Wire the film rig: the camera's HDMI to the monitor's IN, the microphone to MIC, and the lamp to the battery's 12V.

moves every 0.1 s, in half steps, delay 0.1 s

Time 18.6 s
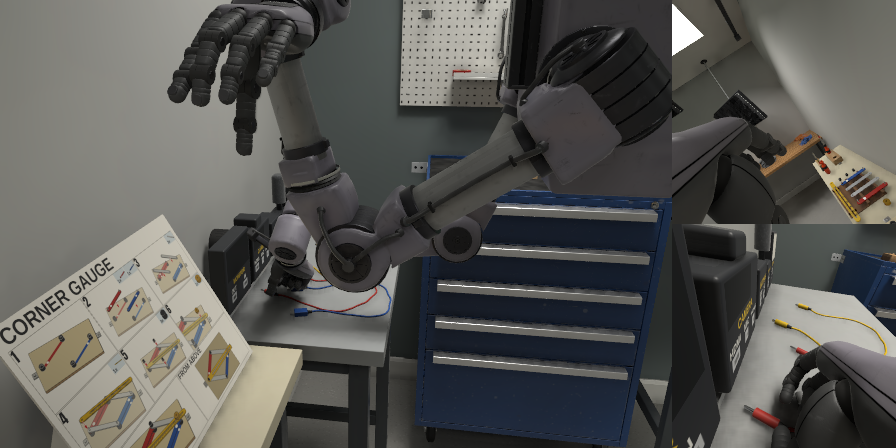C519 R461640540460590515543504590011t515528608i522565610m505544574r489540566l473537559e554595509 L472518373480585451519552583096t515512623i526395624m505394625r484394622l460398603e503567421

R491512505
R496512503
R500512502
R500508500
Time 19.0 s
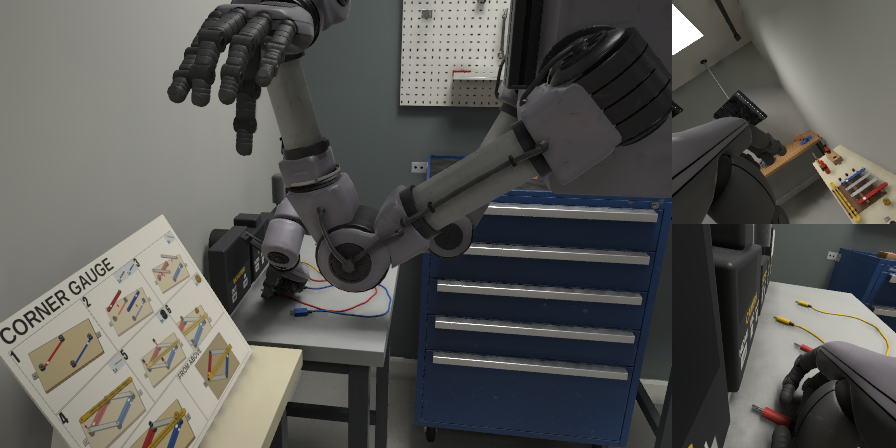C519 R460642541461591517545503589011t515528608i522565610m505543574r489540566l473537560e550593510 L472518373480585451519552583096t515512623i526395624m505394625r484394622l460398603e503567421

R498504500
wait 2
Ri500499500
Rt500504501i500496500
Rt500505501i500495500
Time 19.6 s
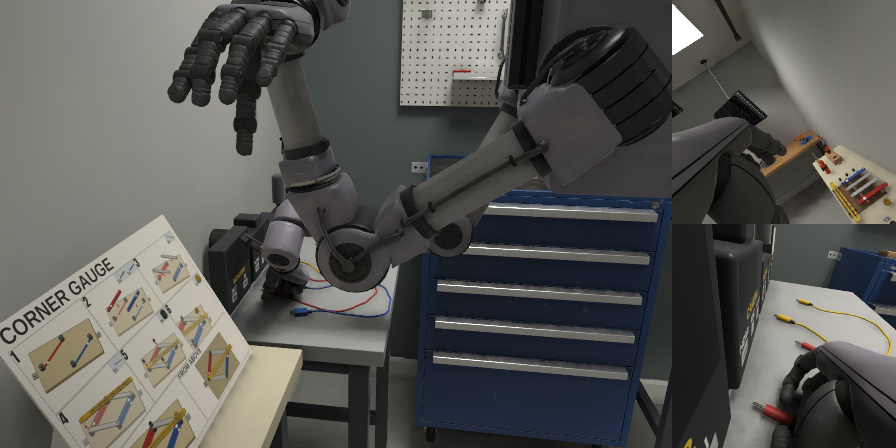C519 R460643541461590516545503589010t516528608i522564610m505543574r489540566l473537560e550593510 L472518373480585451519552583096t515512623i526395624m505394625r484394622l460398603e503567421

Rt500504500i500495500
Rt500503500i500495500
Ri500495500
Rt500502500i500495500
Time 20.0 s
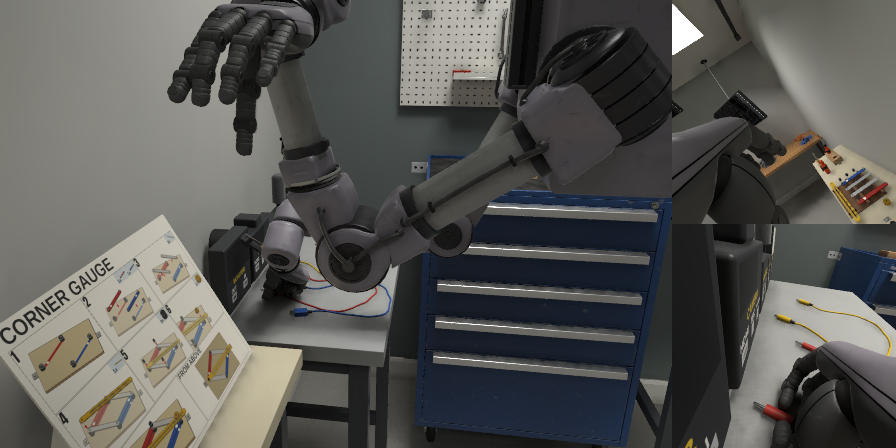C519 R460643541461590516545503589002t516533608i522558610m505543574r489540566l473537560e550593510 L472518373480585451519552583096t515512623i526395624m505394625r484394622l460398603e503567421

Rt499503500i499495500
Rt500501499i500498498
Rt500504497i500496496m500500497r500500497l500500498
Rt501507496i500494495
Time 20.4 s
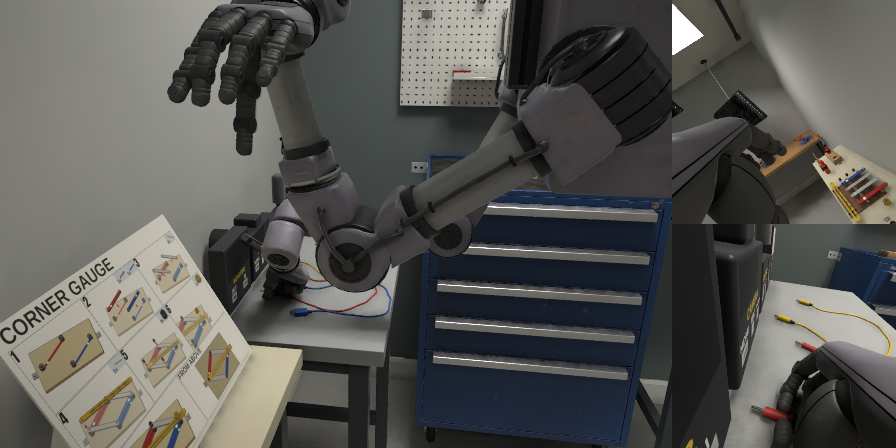C519 R459643541461590516545503589000t516534608i522555610m505543574r489540566l473537560e550593510 L472518373480585451519552583096t515512623i526395624m505394625r484394622l460398603e503567421

Rt501506497m500500497r500500497l500500497
R500500500t501504499i500496498m500500497r500500497
Rt501502500i500497499m500500497r500500497l500500498
Rm500500497r500500497l500500498
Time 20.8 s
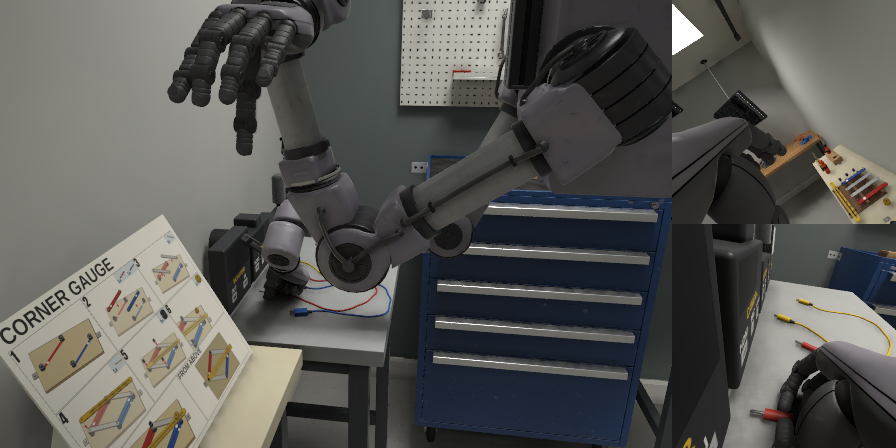C519 R460643541461590516545503589000t515535607i522554609m505544570r489540562l473537557e550593510 L472518373480585451519552583096t515512623i526395624m505394625r484394622l460398603e503567421

Rm500500497r500501497l500500498
R504498497500498500500t501504499i500496498m500500497l500500498
R511494493500494500500m500500497r500501498l500501498
R521494491500492500500t501505499i499495498m500500497r500501498l500501498
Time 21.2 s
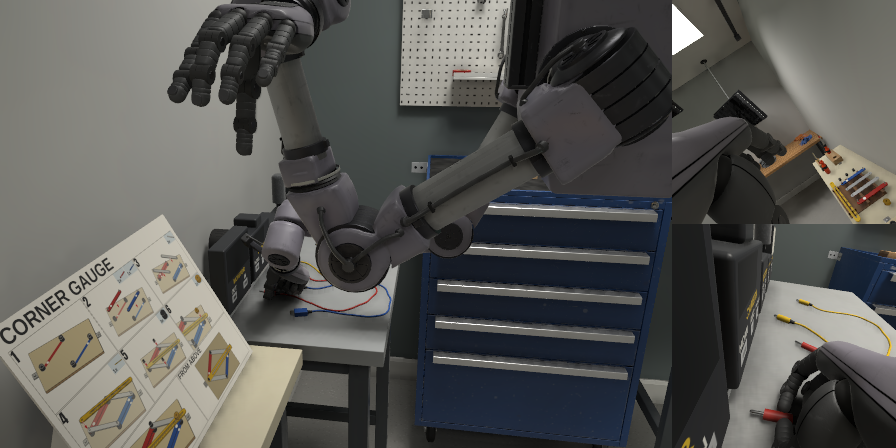C519 R460643541461590516544503590000t515535608i522554609m505544566r488541558l473537554e552594509 L472518373480585451519552583096t515512623i526395624m505394625r484394622l460398603e503567421

R526498489500490500500t501505498m500501498l500501498
R526500489500490500500m500501498r500501498
R519502490500492500500i500494497r500501499l500501499
R511502493500494500500
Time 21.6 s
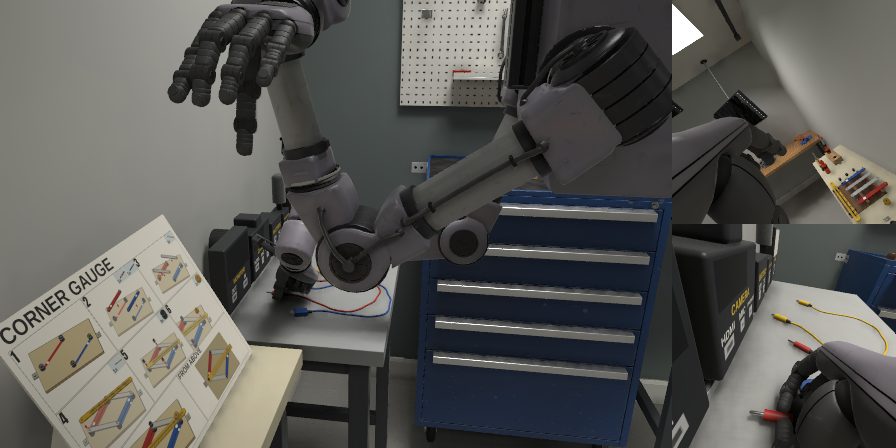C519 R465642539460591513538503592000t515535608i521554610m505544563r488542556l473539552e558596508 L472518373480585451519552583096t515512623i526395624m505394625r484394622l460398603e503567421

hold
hold
R500500500i500495497l500501499
Rt501502499i500498499
Rt500499500i500501500l500499500
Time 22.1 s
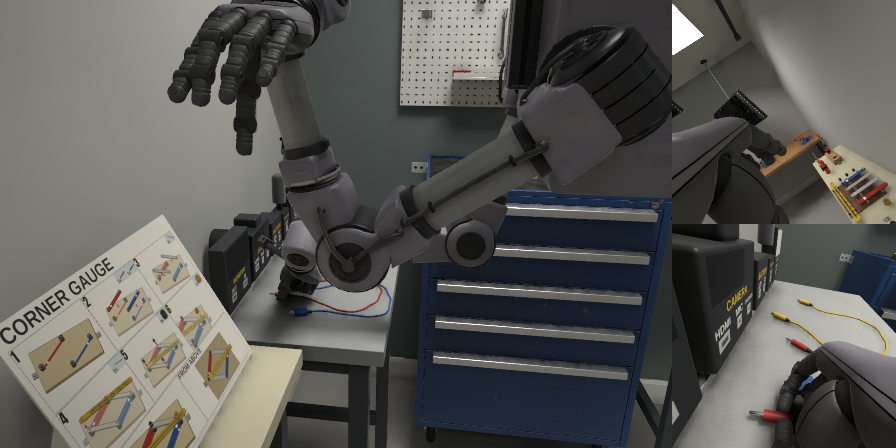C519 R466642538459591512536503593000t515535608i521554610m505545563r488543556l472540551e560597507 L472518373480585451519552583096t515512623i526395624m505394625r484394622l460398603e503567421

Rl500499501
Rt500499500i500501500
Rt500499500i500501500
Rt500498500i500502500
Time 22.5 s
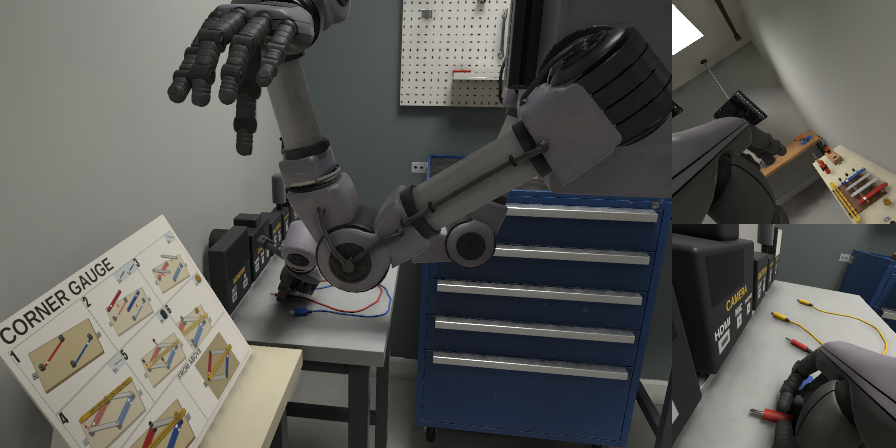C519 R466642538459591512536503593001t515534608i522555610m505545563r488543556l472539552e560597507 L472518373480585451519552583096t515512623i526395624m505394625r484394622l460398603e503567421

Rt500496500i500504500
Rt500497500i500506500m500499505r500498504l500499503
Rt500499500m500499506r500499505l500499505
Rt500501500m500500506r500499505
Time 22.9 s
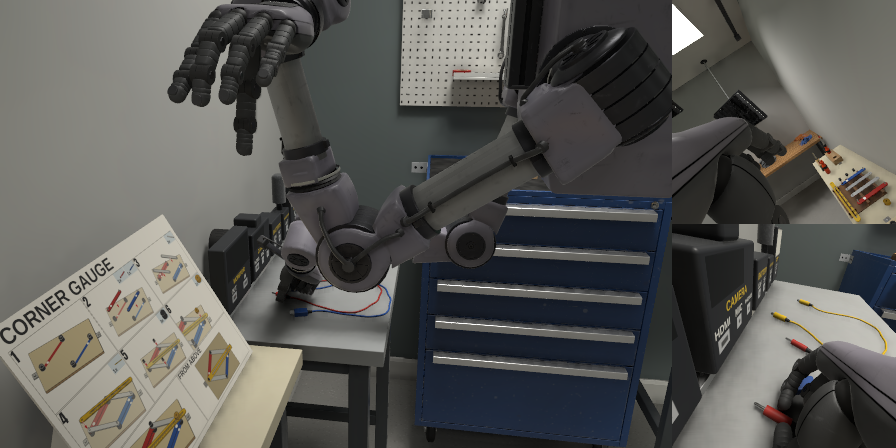C519 R466642538459591512536503593006t515531608i522560610m505544565r488542558l473538553e560597507 L472518373480585451519552583096t515512623i526395624m505394625r484394622l460398603e503567421

Rm500500504r500499503
Rr500499502
R504488502t500497500i500504499m500500503r500499503l500499502
R507472505t501495500i501506499m500500503r500500503
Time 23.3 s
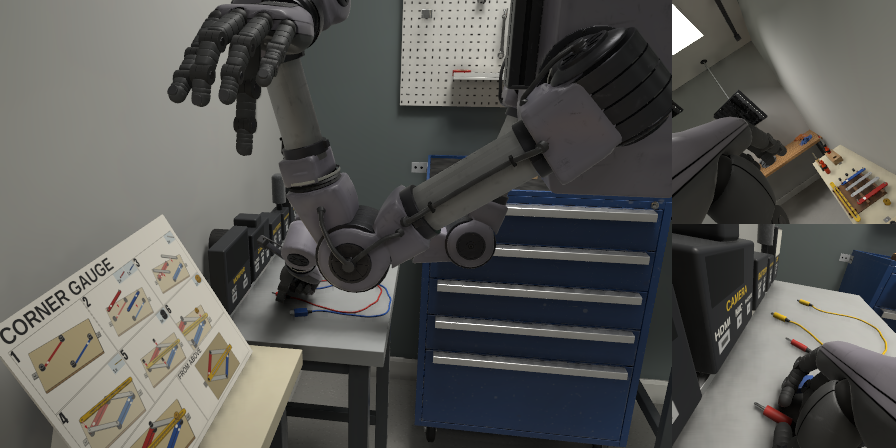C519 R466642538459591512536503593006t515532608i522561610m505544570r489541562l473538556e560597507 L472518373480585451519552583096t515512623i526395624m505394625r484394622l460398603e503567421

R522468517500492500500r500500503l500500502
R538476531500480498500i500502500m500500502
R551484541499470496500t500499500l500500501
R553492541499468496500
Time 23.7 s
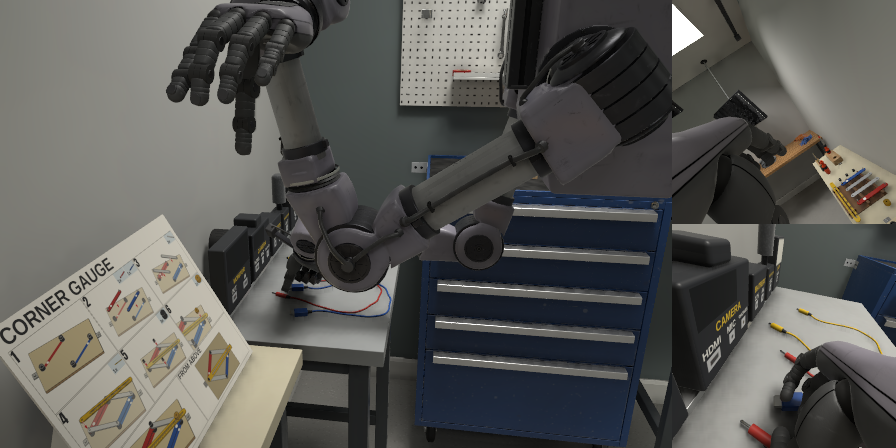C519 R471637541459591509529503596013t516527608i523567609m505544573r489540566l473538559e567599510 L472518373480585451519552583096t515512623i526395624m505394625r484394622l460398603e503567421

R542494534500474498500
R531496524500480498500
R517498512
R507500505498496500500
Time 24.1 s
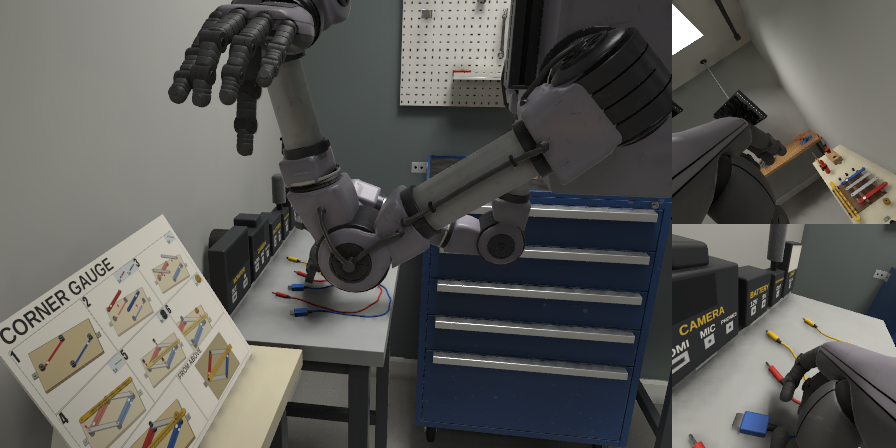C519 R481635549461592501508503600014t516526608i523567609m505544574r489540566l473537559e581601524 L472518373480585451519552583096t515512623i526395624m505394625r484394622l460398603e503567421

hold
hold
R494510499500504498500
R486522498502508498500
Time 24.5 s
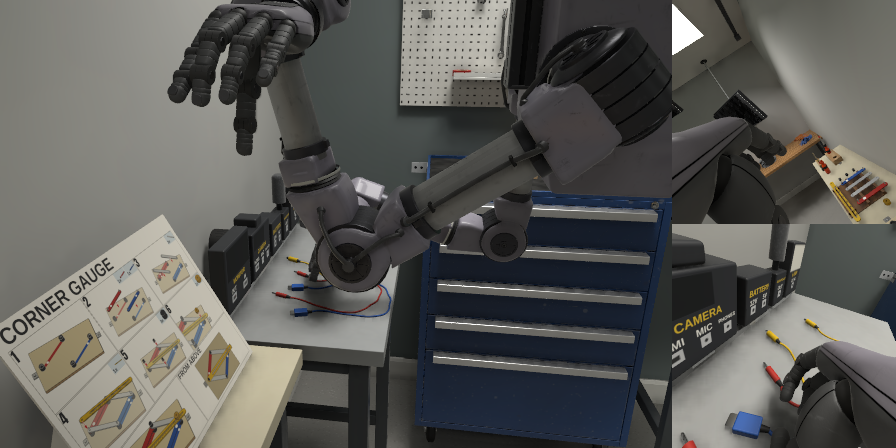C519 R482635549460592499508504600014t516526608i523567609m505544574r489540566l473537559e582601525 L472518373480585451519552583096t515512623i526395624m505394625r484394622l460398603e503567421

R484530498502508500500
R490530499500506500500
R496526501
R498518502
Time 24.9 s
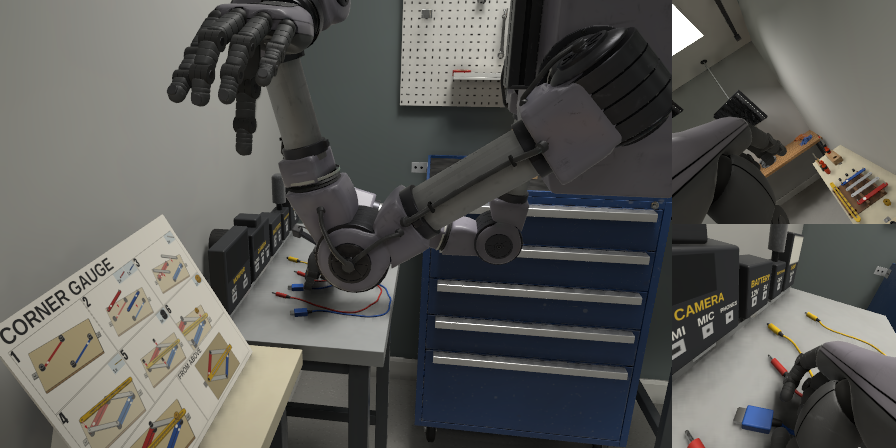C519 R479642549461592502513503599014t516526608i523567609m505544574r489540566l473537559e578601522 L472518373480585451519552583096t515512623i526395624m505394625r484394622l460398603e503567421

R498510500
hold
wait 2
Rt500503501i500497501
Rt500504501i500496501
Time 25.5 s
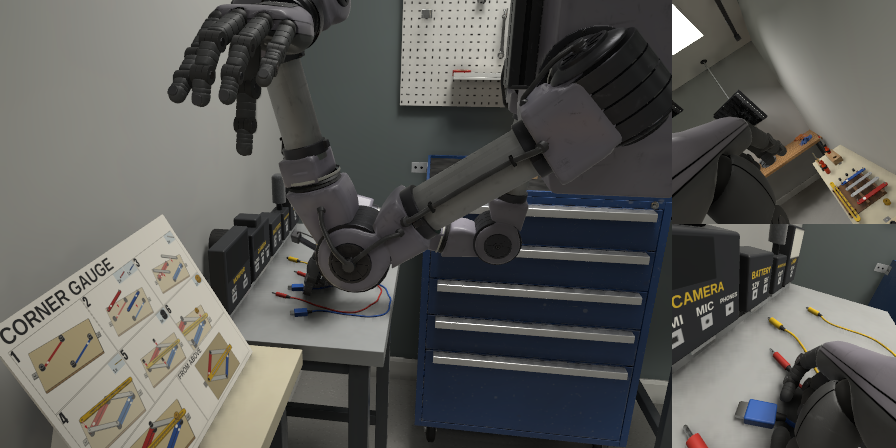C519 R479643549461592502513503599013t516527608i523567609m505544574r489540566l473537559e578601522 L472518373480585451519552583096t515512623i526395624m505394625r484394622l460398603e503567421

Ri500495500
Rt499503500i499494499
Ri499494500
Ri499495500
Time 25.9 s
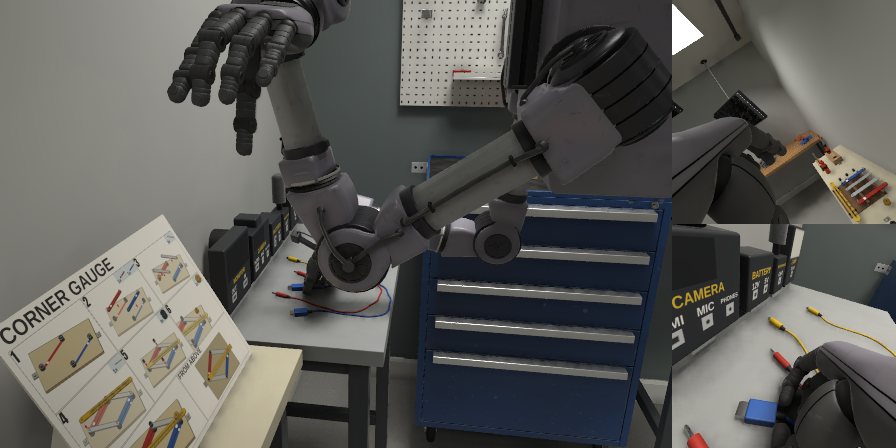C519 R479643549461592502513503599007t516530608i522561610m505544574r489540566l473537559e578601522 L472518373480585451519552583096t515512623i526395624m505394625r484394622l460398603e503567421

Rt500502500i500495500
Rt500503501i500495500
Rt500504501i500495500
Ri500495500
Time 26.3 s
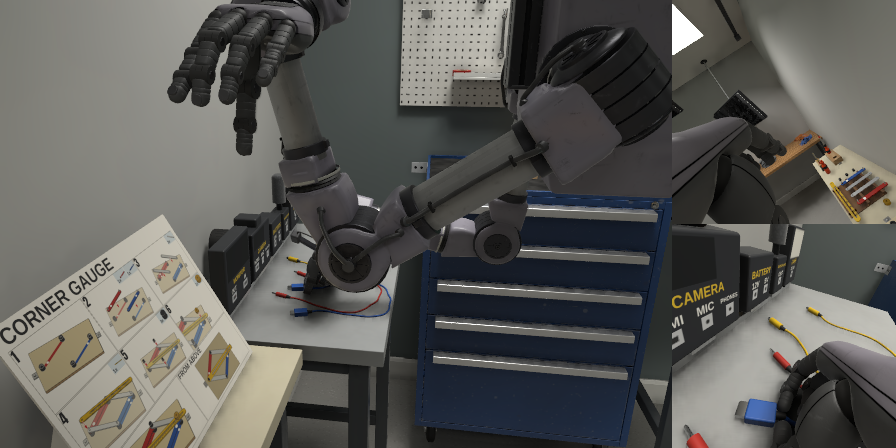C519 R479643549461592502513503599000t516534608i521554610m505544574r489540566l473537559e578601522 L472518373480585451519552583096t515512623i526395624m505394625r484394622l460398603e503567421

Rt500504500i500495499
Rt499500500i500498499
Rt500504498i500495497m500500499r500500499l500500499
Rt500508497i499492495m500500497r500500497l500500497
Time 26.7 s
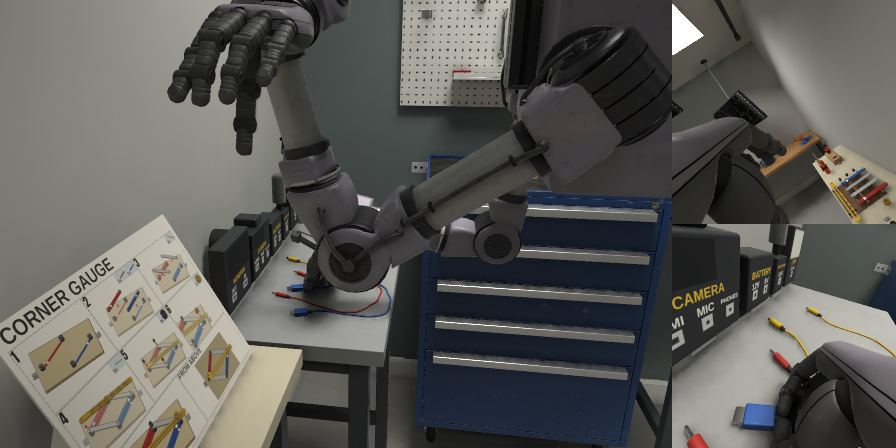C519 R479643549461592502513503599000t516535609i521551610m505544574r489540566l473537559e578601522 L472518373480585451519552583096t515512623i526395624m505394625r484394622l460398603e503567421

R502502500t501510496i499491494
Rm500500497r500500497l500500497
Rm500500497r500500497l500500498
Rm500500497l500500498
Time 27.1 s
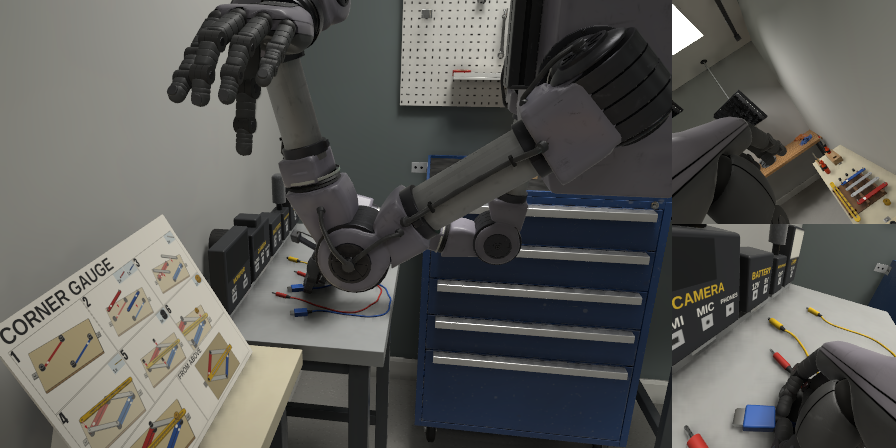C519 R479643549461592502513503599000t515535608i521550609m505544571r489540562l473537556e578601522 L472518373480585451519552583096t515512623i526395624m505394625r484394622l460398603e503567421

Rm500500497r500500497l500500498
hold
Rm500500497r500501497l500501498
R498492502
R494476501m500500497r500501498
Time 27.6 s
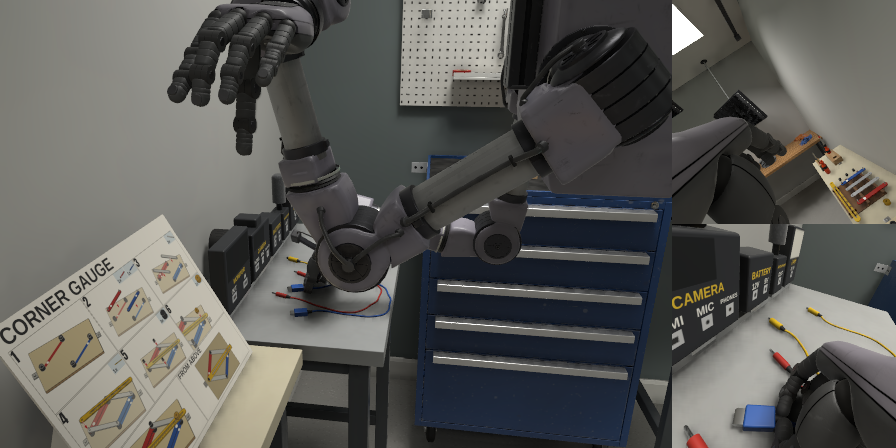C519 R479643549461592502513503599000t515536608i521550609m505544567r488541558l473538553e578601522 L472518373480585451519552583096t515512623i526395624m505394625r484394622l460398603e503567421

R484466502500506500500t502508497i500493496r500501498l500501499
R476468501498518500500t502505498i500495498m500501498r500501499
R468476500494528499500i500496498l500501499
R466482502494532499500t501505498m500501501r500500501l500501500
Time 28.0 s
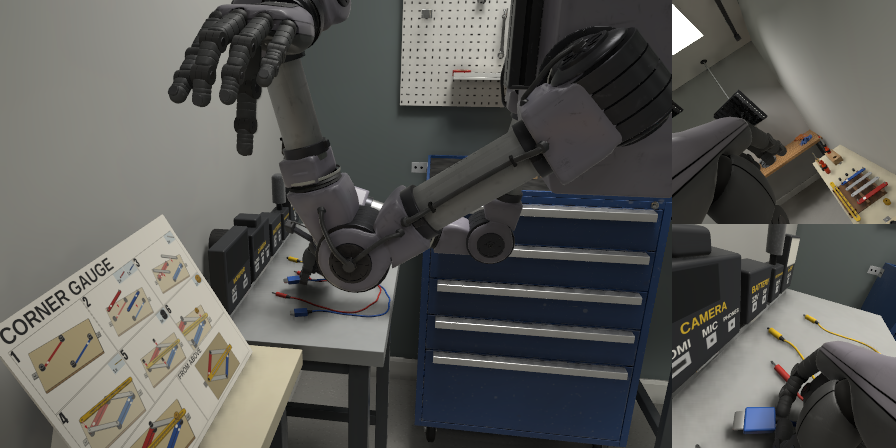C519 R475637549462592504522504597000t515536609i521550610m505544563r488542556l472539552e569599521 L472518373480585451519552583096t515512623i526395624m505394625r484394622l460398603e503567421

R463482503494534497500i499495497m500500501
R466484502494532497500r500500501l500500501
R469486502494528499500
R478492501496520500500m500500501r500500501
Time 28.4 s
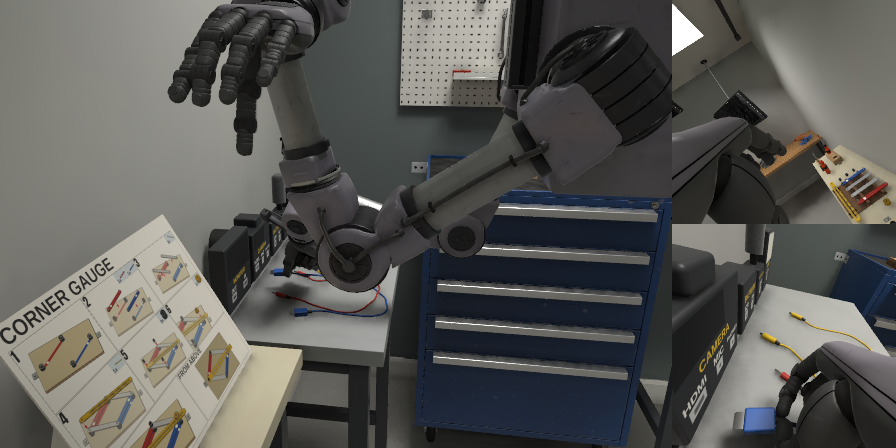C519 R467633550464593509545509589000t514535609i521550610m505545564r488542557l472540552e554595520 L472518373480585451519552583096t515512623i526395624m505394625r484394622l460398603e503567421

R488496500498512500500
hold
hold
R500500502
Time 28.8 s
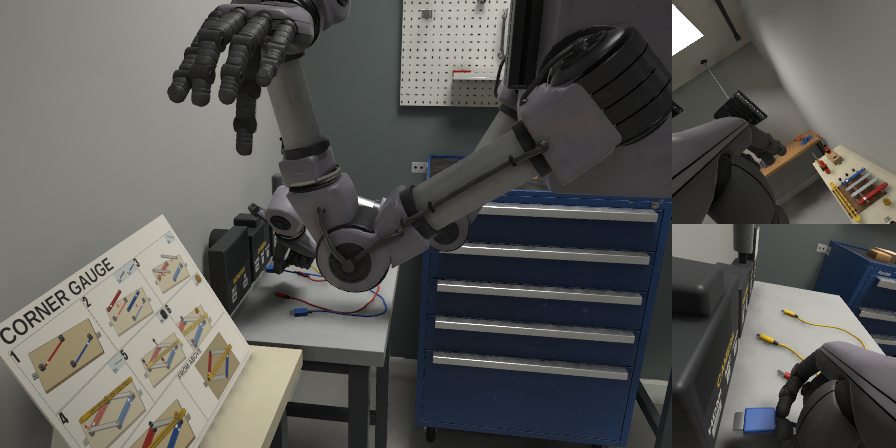C519 R465632550465593510552510585000t514535609i521550610m505545565r488542558l472540552e551593520 L472518373480585451519552583096t515512623i526395624m505394625r484394622l460398603e503567421

hold
R496498501498502500500
R492496501496508503500
R488496500493508505500
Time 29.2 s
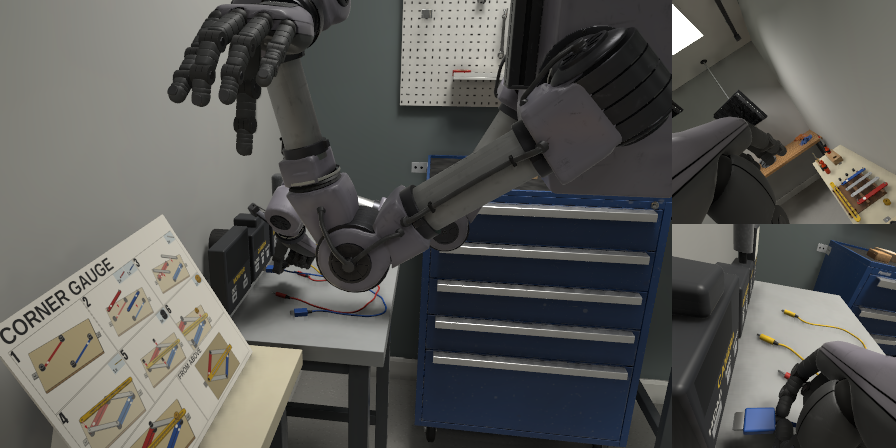C519 R465632550465593510552510585000t514535609i521550610m505545565r488542558l472540552e550593521 L472518373480585451519552583096t515512623i526395624m505394625r484394622l460398603e503567421

R488498502
R488498502
R488498500
R488500499
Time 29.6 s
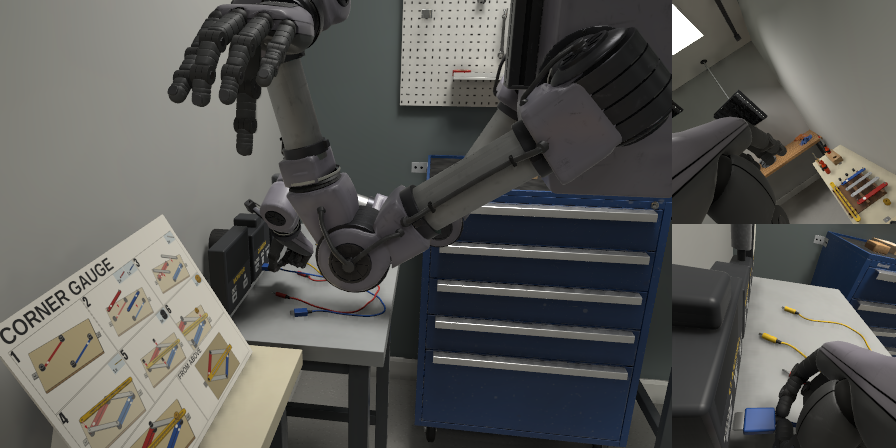C519 R462631551464593509555514582000t514535609i521550610m505545565r488542558l472540552e547591522 L472518373480585451519552583096t515512623i526395624m505394625r484394622l460398603e503567421

R490498499
R490496501
hold
R492498501l500500501
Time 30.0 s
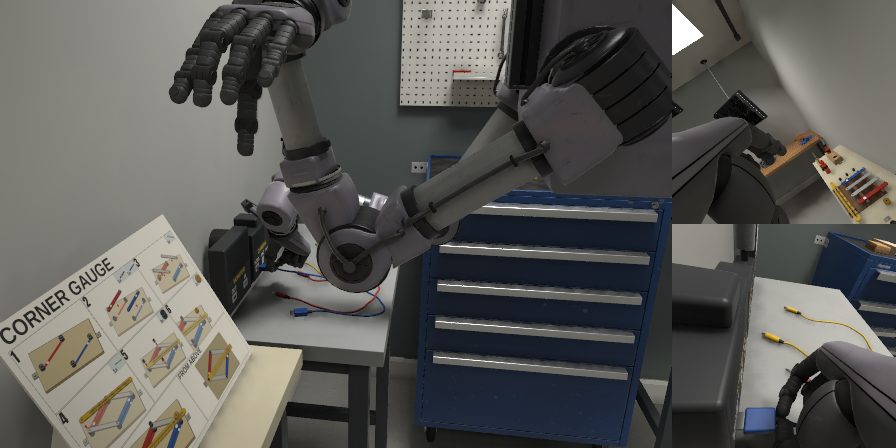C519 R461632550464593509555514582000t514536609i521550610m505545565r488542558l472540552e546590522 L472519373480585451519552583096t515512623i526395624m505394625r484394622l460398603e503567421

Rm500499501r500499501
Rt502506498l500499501
Rt502507497i500494496
R490496501i499493496m500500501r500500501
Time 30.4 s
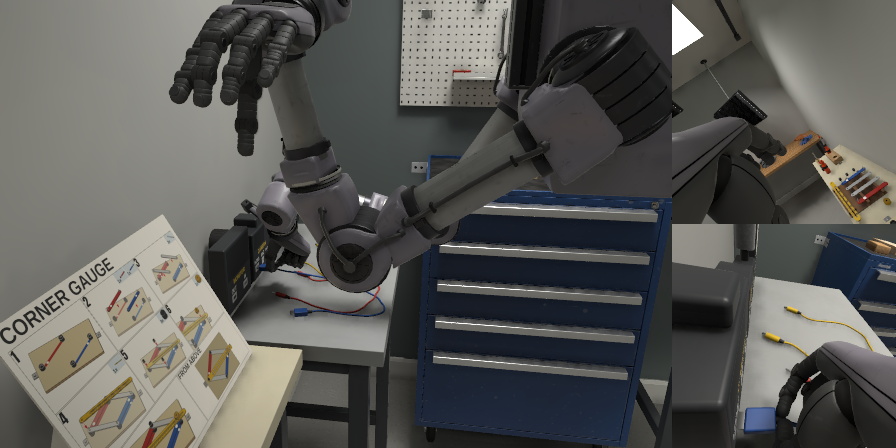C519 R461632550464593509555514582000t514536609i521550610m505544566r488541559l473539554e546590522 L472519373480585451519552583096t515512623i526395624m505394625r484394622l460398603e503567421

R484494500t502508496i499492495l500500501
R480494501m500500501r500500501
R476494501t502509496i499491495m500500501
R474492501i499490494
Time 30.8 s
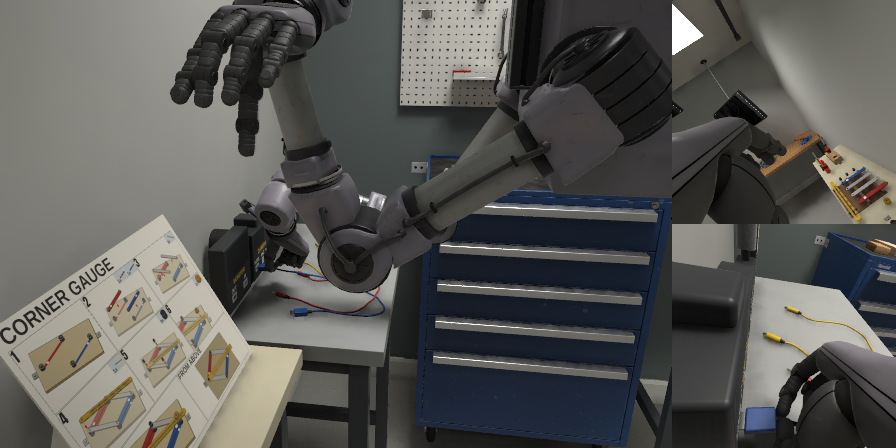C519 R460632551465593509555513582000t514537609i521551610m505544567r488541560l473539554e545590522 L473519373480585451520552583096t515512623i526395624m505394625r484394622l460398603e503567421

R472490500t503510495
R468490502
R469492502t503511494i499488492m500500499l500500499
R467490504
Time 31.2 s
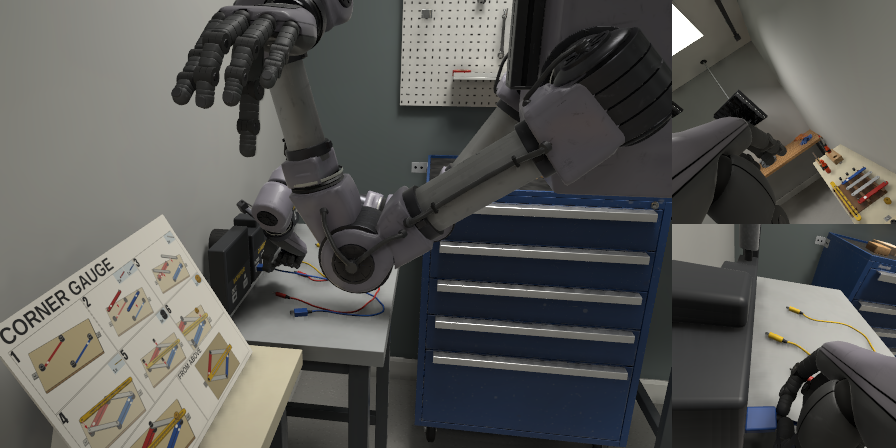C519 R459632551465593509556513582000t514537608i521551609m505544567r488541560l473539554e543588522 L473519373480585451520552583096t515512623i526395624m505394625r484394622l460398603e503567421

hold
Rt503512494i499486492m500500499r500501499
hold
Rt504513493i499485491r500500498l500501499
R477492503
R496498501t504514492i499484490m500501499r500500499
R506502501
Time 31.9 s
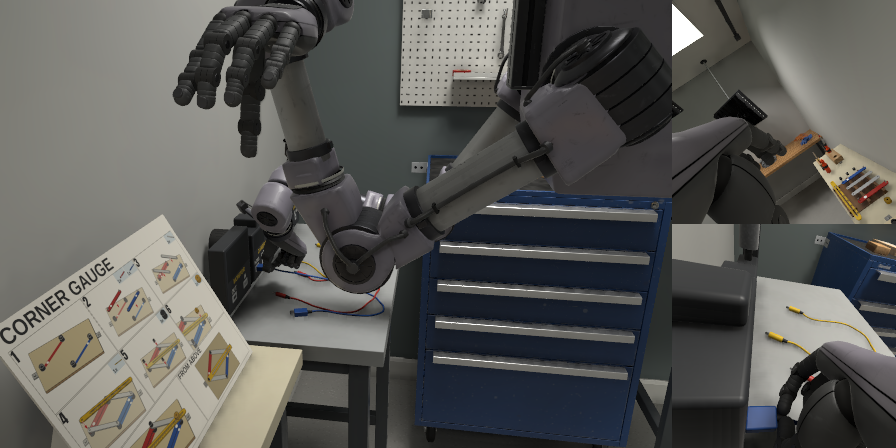C519 R459632551464593509556514582000t514538608i521551609m505544566r488542558l472540553e544590522 L473519373480585451519552583096t515512623i526395624m505394625r484394622l460398603e503567421

R506502499t504516491i499483489m500501498r500501499l500500499
hold
Rt504518490i498483487
hold
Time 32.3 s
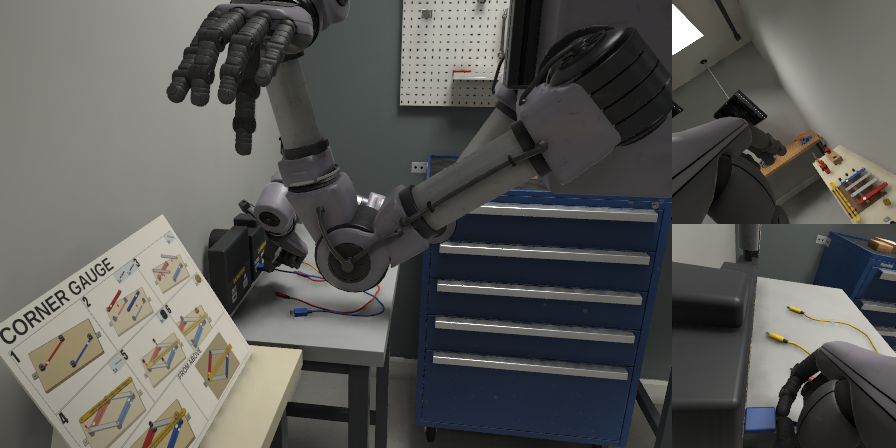C519 R459632551463593509555514582000t514537609i521550610m505545564r488543557l472540552e545590522 L472518373480585451519552583096t515512623i526395624m505394625r484394622l460398603e503567421

Rt504517490i499485488
Rt503509495i500494494m500499504r500499503l500499503
Rt502499499i501506499m500498508r500497507l501498506
Rt502496500i501510500m500500507r500499507l500498507
Rt501495500i501510501m500500506r500499506
Rt500496500m500500504
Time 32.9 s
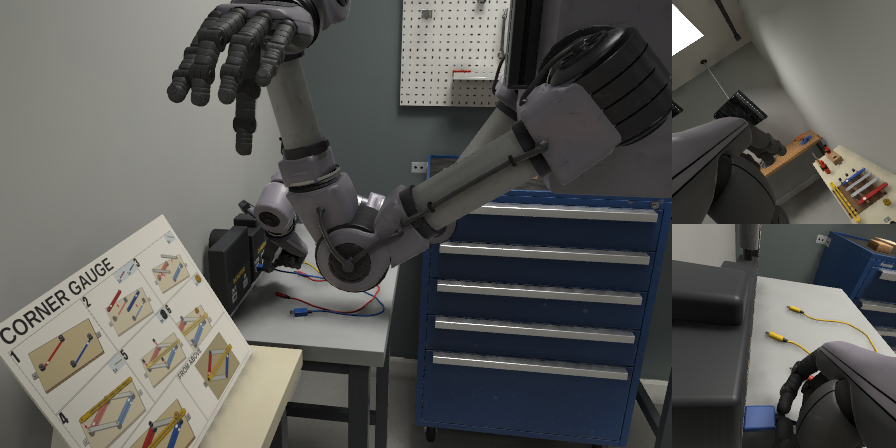C519 R460632550464593509555514582001t516535608i522557609m505544571r489541564l473538558e546590522 L472518373480585451519552583096t515512623i526395624m505394625r484394622l460398603e503567421

Ri500502500
Rt500499500i500499500
R506494497t500498500i500502500
R515482492t500495500i500506500
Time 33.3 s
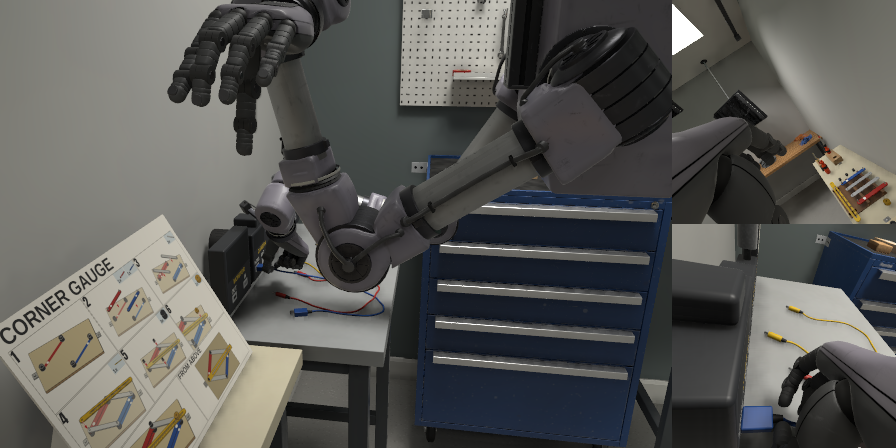C519 R460632550464593509555514582005t515532608i522561610m505544574r489540566l473538559e546591522 L472518373480585451519552583096t515512623i526395624m505394625r484394622l460398603e503567421

R524480483502494500500t500495500
R525488475504482500500
R526500469504472500500
R524508467504468500500
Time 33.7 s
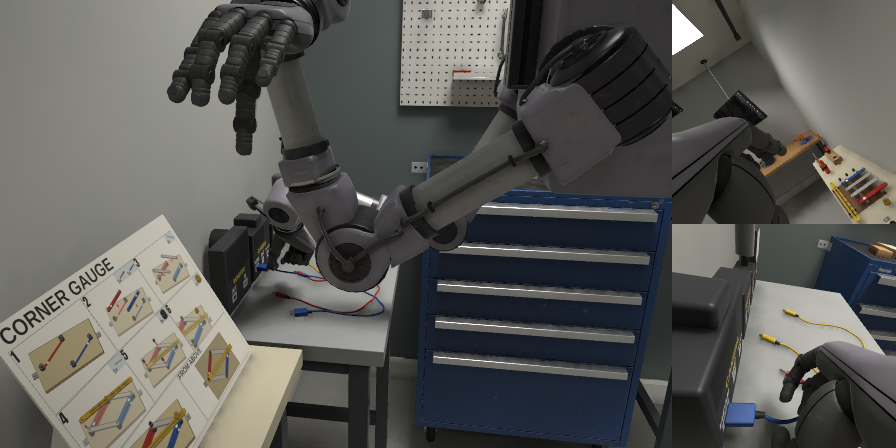C519 R465629546463592507547513587013t515527608i523567610m505544574r489540566l473538559e554595517 L472518373480585451519552583096t515512623i526395624m505394625r484394622l460398603e503567421

R522510469506466499500
R520510468506466499500
R520510466506466501500
R522512467506464501500
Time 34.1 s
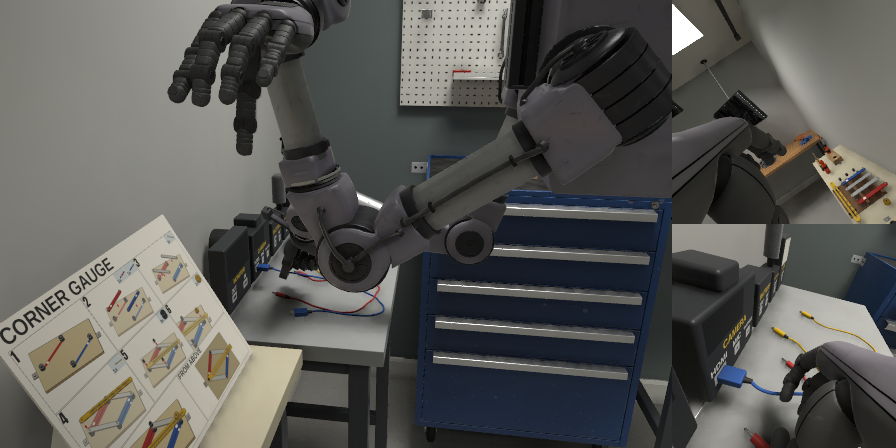C519 R470631539462593501523509597014t515527608i523567610m505544574r489540566l473538559e566599511 L472518373480585451519552583096t515512623i526395624m505394625r484394622l460398603e503567421

R520512466506466501500
R518510468506468501500
R515508474504472500500
R513508479502480500500
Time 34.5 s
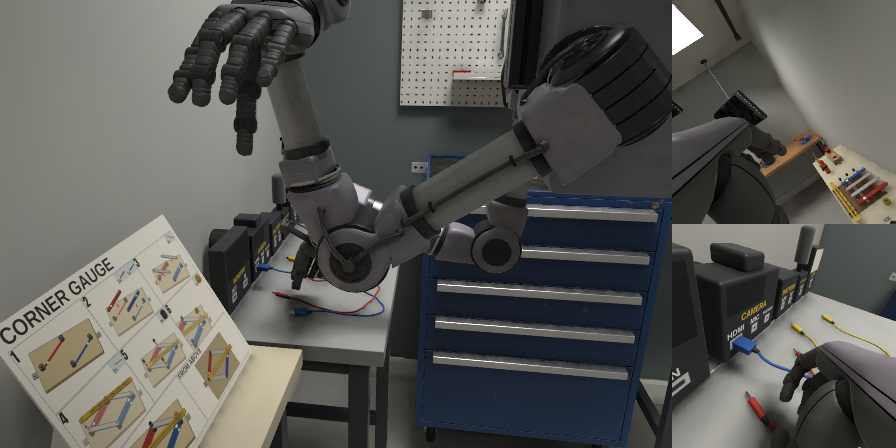C519 R474633531462593496498504600014t515527608i523567610m505544574r489540566l473538559e576601507 L472518373480585451519552583096t515512623i526395624m505394625r484394622l460398603e503567421

R508506487502488500500
hold
R500500500500498500500
hold
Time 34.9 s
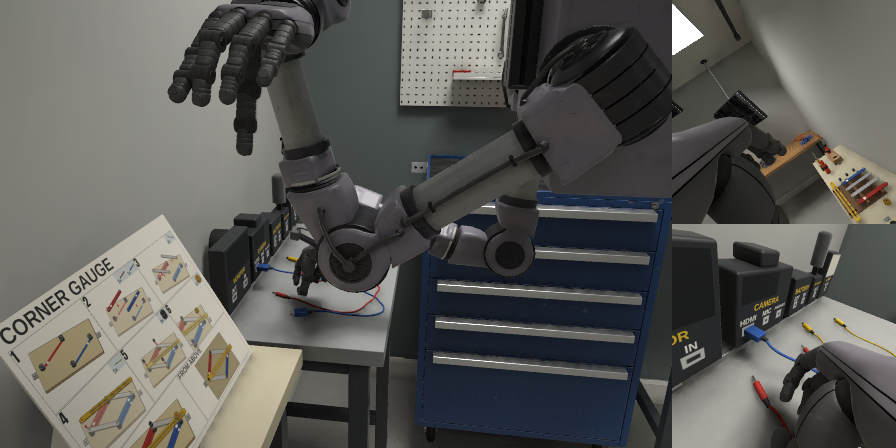C519 R475634529463593494491503600014t515527608i523567610m505544574r489540566l473538559e579601505 L472518373480585451519552583096t515512623i526395624m505394625r484394622l460398603e503567421

hold
B500504497
B499516486
B497532473
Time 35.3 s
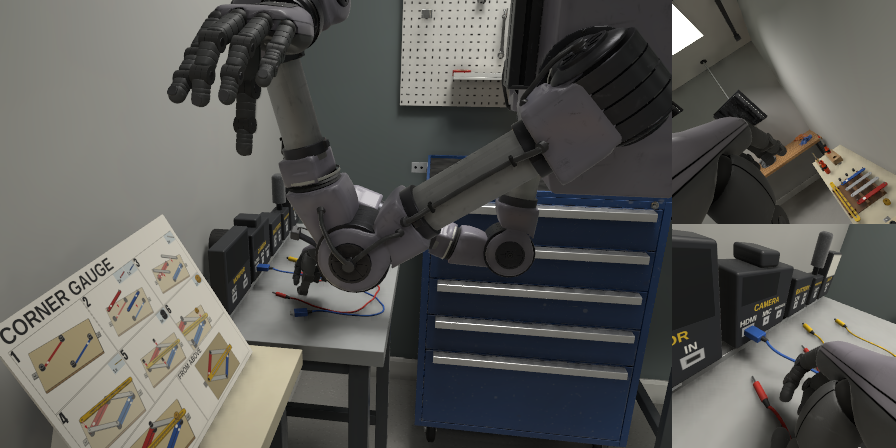C519 R476634529463593494491503600014t515527608i523567610m505544574r489540566l473538559e579601503 L471519373480585452520552583096t515512623i526395624m505394625r484394622l460398603e503567420

B496545463
B497551458
B497550459
B497539467
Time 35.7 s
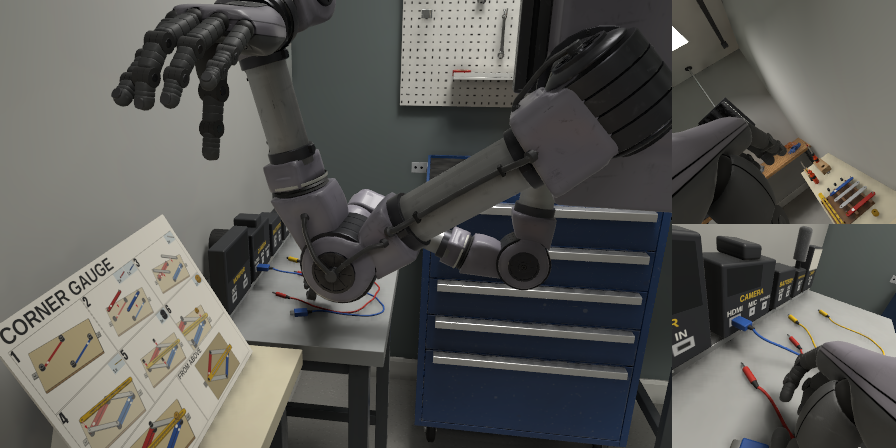C519 R483634521462593498502503600014t515527608i523567610m505544574r489540566l473538559e583601484 L460518367474585454529552580096t515512623i526395624m505394625r484394622l460398603e496567410

B498525478
hold
hold
hold
